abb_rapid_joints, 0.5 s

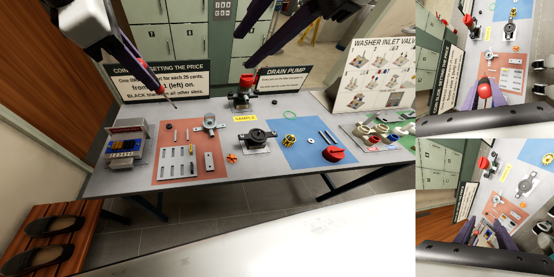R joints 115 56 -67 118 -77 90 144, 428 -160 350, 50 32 -80, -81 -16 -57, 54. L joints 125 33 -96 101 -71 74 -12, 482 49 281, 32 -29 -90, -94 -19 -28, 29. Torso joints 368. Base. Head -13 52. Camera 144 -17 451, 61 -14 -78, -22 -98 0
T_ROB_R: MoveAbsJ [115.3,55.6,-67.1,117.9,-76.5,90.4,144.0], vmax, fine, tool0;
T_ROB_R: g_MoveTo 53.6;
T_ROB_L: MoveAbsJ [124.8,32.7,-96.0,100.7,-70.6,74.5,-11.9], vmax, fine, tool0;
T_ROB_L: g_MoveTo 28.6;
Set_torso [368.3];
Set_base [0.0,0.0,0.0];
Set_head [-12.6,51.6];

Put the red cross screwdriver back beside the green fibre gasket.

T_ROB_R: MoveAbsJ [115.2,55.7,-67.1,118.0,-76.6,90.2,144.0], vmax, fine, tool0;
T_ROB_L: MoveAbsJ [128.0,20.8,-100.8,106.4,-85.1,54.2,55.8], vmax, fine, tool0;
T_ROB_L: g_MoveTo 0.0;
Set_base [-0.1,0.0,0.0];
